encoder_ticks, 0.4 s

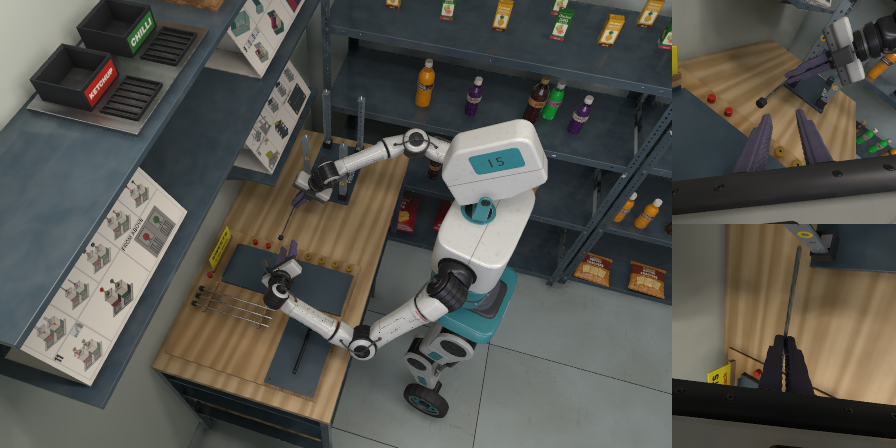R joints 98 -6 -112 47 -90 56 135, 687 53 116, 49 11 -86, -84 -19 -50, 5. L joints 35 35 -1 78 -89 85 -21, 590 247 161, 39 -82 -41, -59 -57 57, 36. Torso joints 389. Base. Camera -24 976 1727, 28 -47 -83, -87 -50 -1
3160,1976,778,2580,1023,2690,3586,5,2449,2442,2039,2940,1039,3014,1814,36,389,0,0,2048

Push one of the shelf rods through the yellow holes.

3160,1976,778,2580,1023,2690,3586,0,2457,2426,2042,2884,1064,3016,1565,36,389,0,0,2048
